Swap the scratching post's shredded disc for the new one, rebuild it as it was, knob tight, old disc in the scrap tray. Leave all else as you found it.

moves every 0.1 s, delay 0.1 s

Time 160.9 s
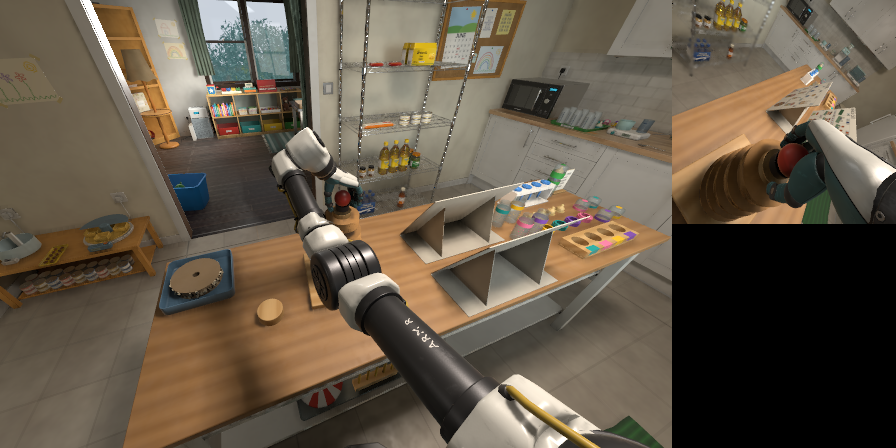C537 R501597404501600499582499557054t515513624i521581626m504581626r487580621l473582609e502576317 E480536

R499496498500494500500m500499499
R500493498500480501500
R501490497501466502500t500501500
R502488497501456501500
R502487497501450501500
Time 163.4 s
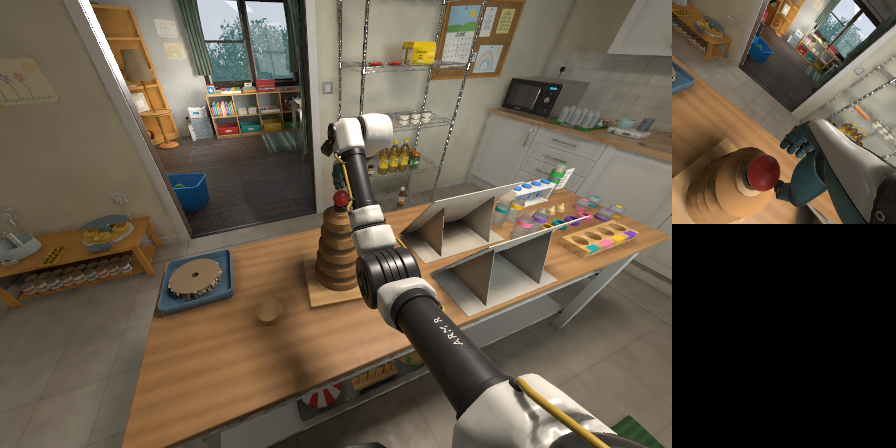C537 R503588408500600501458499591050t506516623i521581626m504580625r487581621l473582609e519584321 E480536

R471500506t510498501
R479500519t509504501
R495500526t506507501
R508499526t502510500
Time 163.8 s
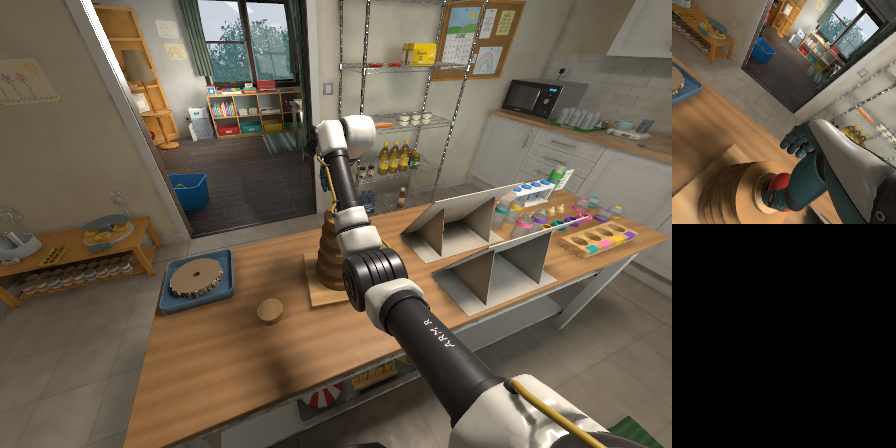C537 R494589409500600500458500591062t516503624i521581626m504580625r487581621l473582609e514581321 E480536

R522499517t497511500
R530499506t493508500
R530500491t491501500
R524500478t488493501
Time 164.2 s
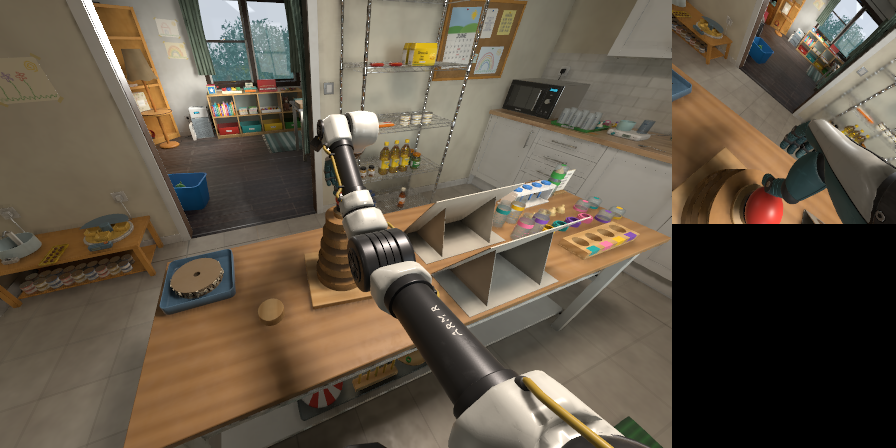C537 R499589416500600500458500591043t526522624i521581626m504580625r487581621l473582609e518574323 E480536

R509501469t488485501
R493502467t493479502
R477501476t500481501
R468501489t506488501
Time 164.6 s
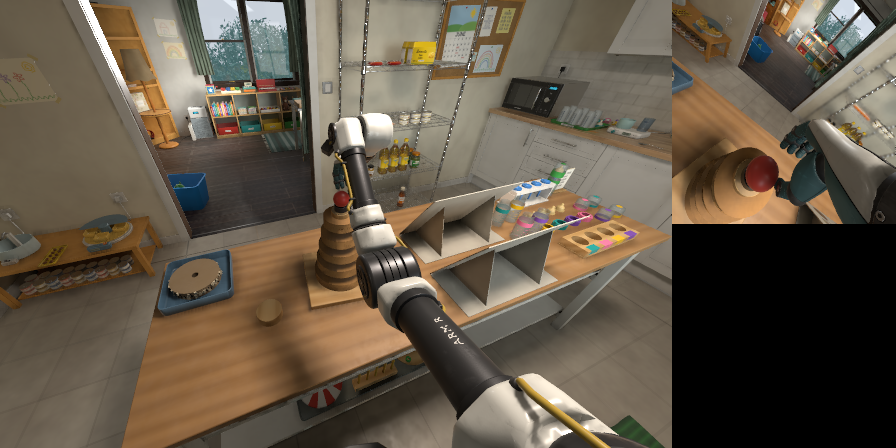C537 R503589408500600500458500591048t506517623i521581626m504580625r487581621l473582609e519584320 E480536

R470500506t508494501
R479500518t509501501
R495500525t507507501
R508500525t503511501
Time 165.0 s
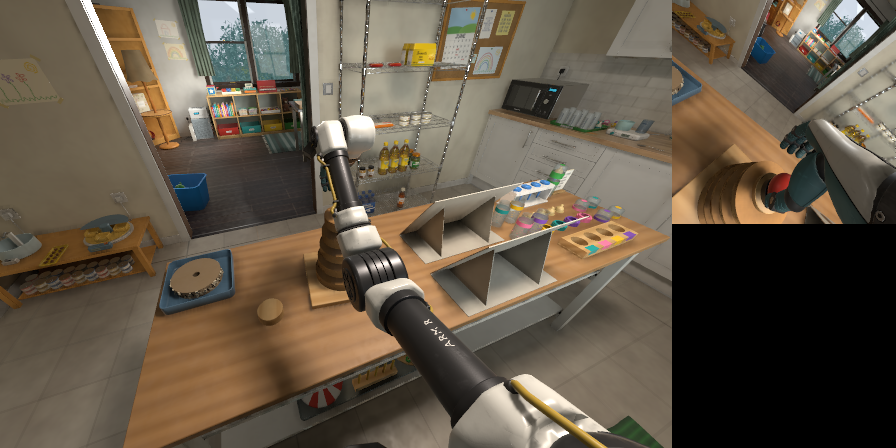C537 R494589409500600500458500591066t515500624i521581626m504580625r487581621l473582609e514581321 E480536

R522500517t497514500
R530500507t493513500
R532501492t490506500
R527501479t488496501
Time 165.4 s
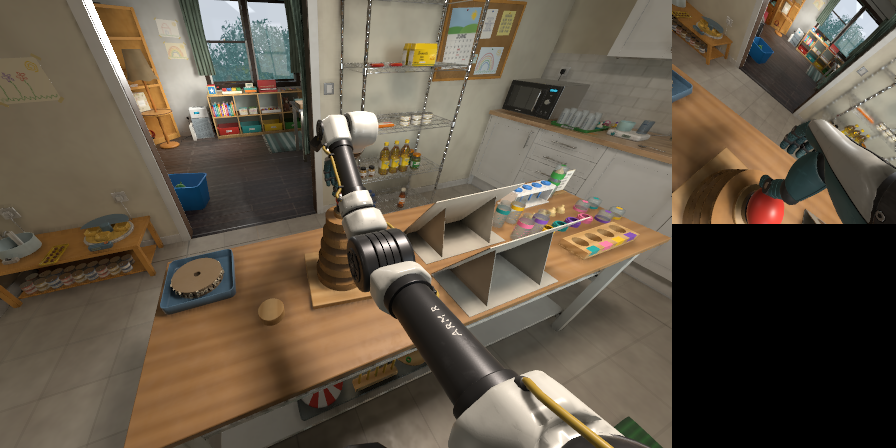C537 R498589416500600500458500591045t528521623i521581626m504580625r487581621l473582609e518574324 E480536

R512501468t485487501
R495502464t488479502
R475500473t496479502
R465500487t503485501
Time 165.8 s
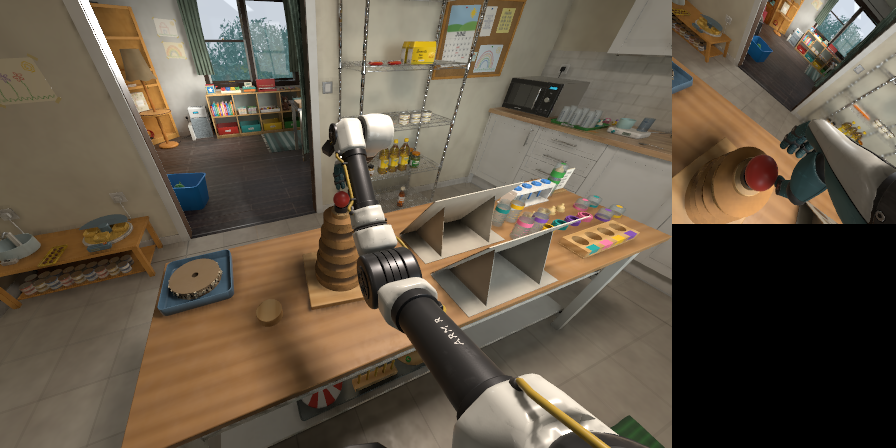C537 R503589407500600500458500591046t507520623i521581626m504580625r487581621l473582609e519585320 E480536

R467499506t505492501
R477500521t506499501
R495499529t505503500
R510499528t503509500
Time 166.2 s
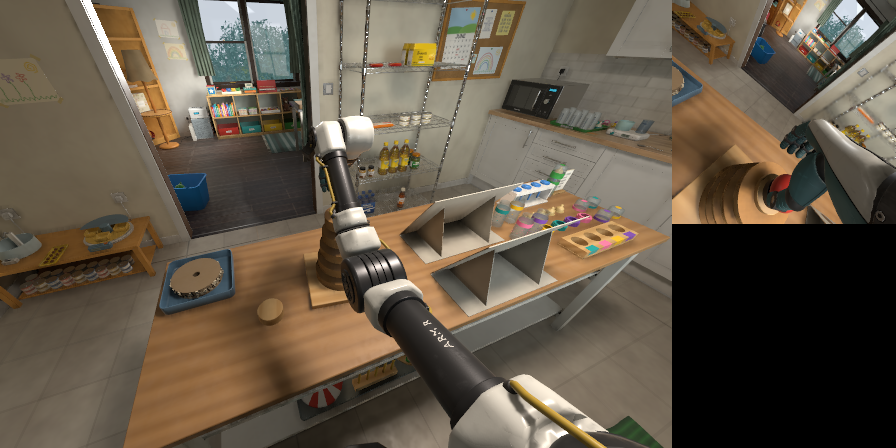C537 R493589409500600500458500591065t512501624i521581626m504580625r487581621l473582609e514581321 E480536

R525500519t498512500
R534500507t492510500
R535501490t489504500
R528501475t488496500
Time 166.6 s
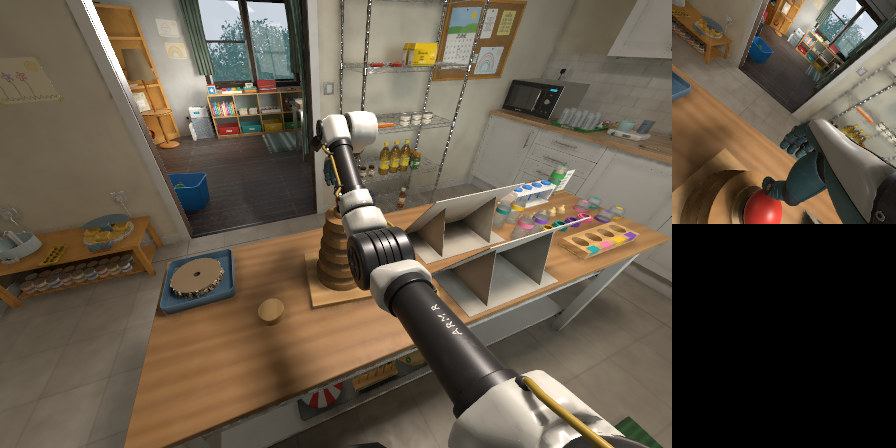C537 R498589416500600500458500591046t523519624i521581626m504580625r487581621l473582609e518573324 E480536

R511502465t489488501
R494501463t493480502
R486499471t499485501
R491498481t503491500
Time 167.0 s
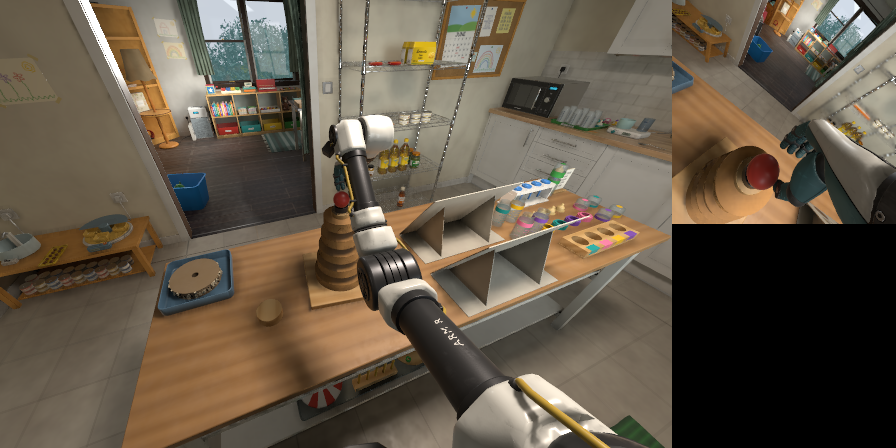C537 R503589407500600500458499591050t507516624i521581626m504580625r487581621l473583609e520585320 E480536

Rt505499500
Rt505504500
Rt504505501
hold
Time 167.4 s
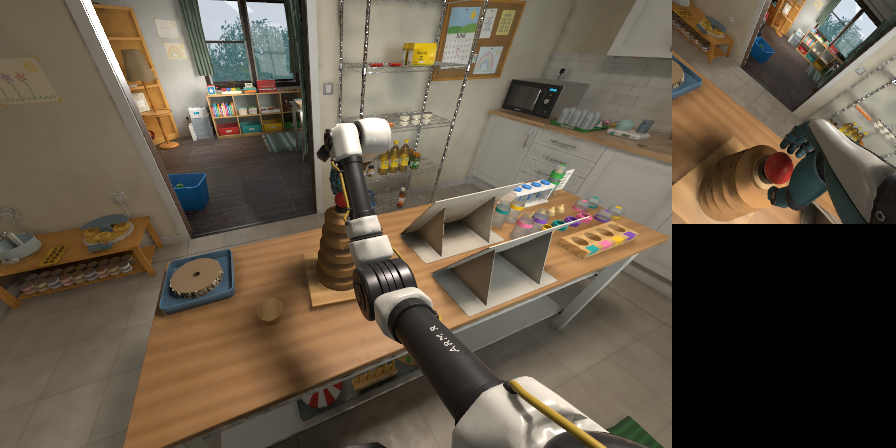C537 R502589403500600500458500591056t513510624i521581626m504580625r487581621l473583609e520588319 E480536

Rt501502500
hold
hold
R499498498
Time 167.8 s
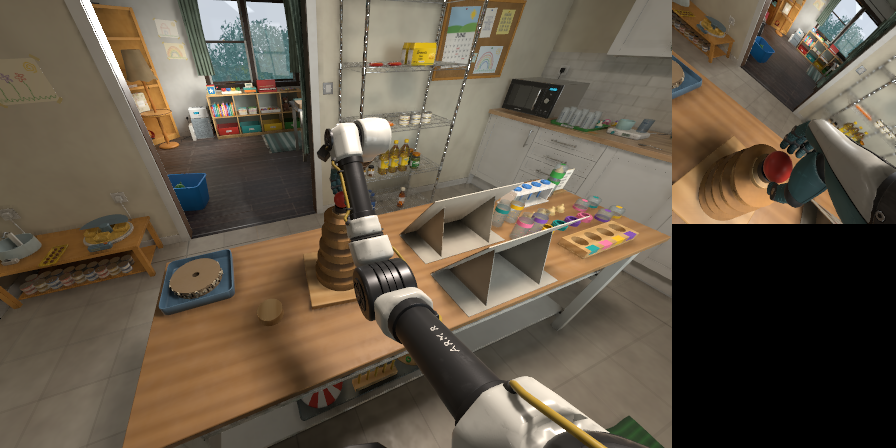C537 R502589403500600500458500591052t515514624i521581626m504580625r487581621l473583609e519588319 E480536

hold
R500500498500493500500
R499506498500477500500
R500511498500462500500
